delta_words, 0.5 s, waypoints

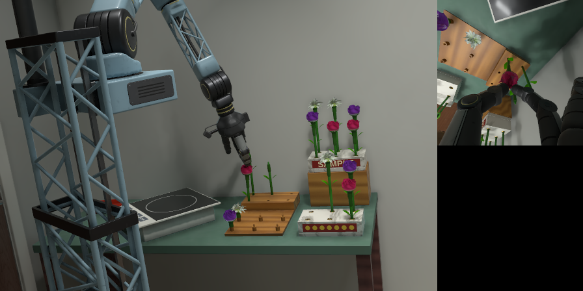R 30 473 1908, 24 97 10, -20 -5 98, 5, tips 0 -15 175, 30 123 158, 0 13 177, -30 124 158. Camera 666, -3 21 98, 99 13 0

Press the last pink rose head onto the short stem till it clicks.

R left 1 down 9 tipaway 0 open 1t500500500i500501498m500501500r500501499
